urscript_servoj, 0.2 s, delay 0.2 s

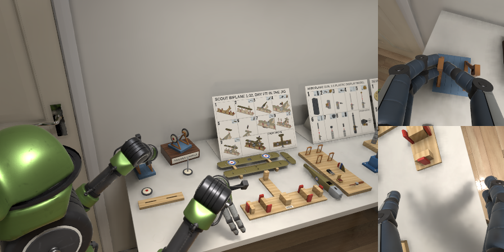R joints 24 10 129 32 -86 125, 562 -380 84, 45 -24 -86, -77 -60 -24, 126, tips 0 -75 146, 12 74 147, -12 74 147. L joints -33 25 100 -37 -82 158, 626 63 67, 30 64 -71, 88 -47 -5, 1, tips 0 9 145, 12 -10 146, -12 -8 146. Torso joints 449. Base. Camera -68 -562 728, 77 43 -47, 49 -87 2
servoj([0.4260, 0.1794, 2.2444, 0.5599, -1.5069, 2.1747]) # right
rq_move(0) # right
set_thumb([0.000, -0.075, 0.146]) # right
set_index([0.012, 0.074, 0.147]) # right
set_middle([-0.012, 0.074, 0.147]) # right
servoj([-0.5724, 0.4284, 1.7491, -0.6408, -1.4297, 2.7499]) # left
rq_move(252) # left
set_thumb([0.000, 0.009, 0.145]) # left
set_index([0.012, -0.010, 0.146]) # left
set_middle([-0.012, -0.008, 0.146]) # left
set_torso([0.449])
set_base([0.000, 0.000, 0.0000])

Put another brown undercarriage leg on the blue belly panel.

servoj([-0.5717, 0.4226, 1.7445, -0.6411, -1.4207, 2.7560]) # left
rq_move(255) # left
set_thumb([0.000, -0.007, 0.137]) # left
set_index([0.012, 0.006, 0.139]) # left
set_middle([-0.012, 0.007, 0.139]) # left
set_base([0.000, 0.000, -0.0002])
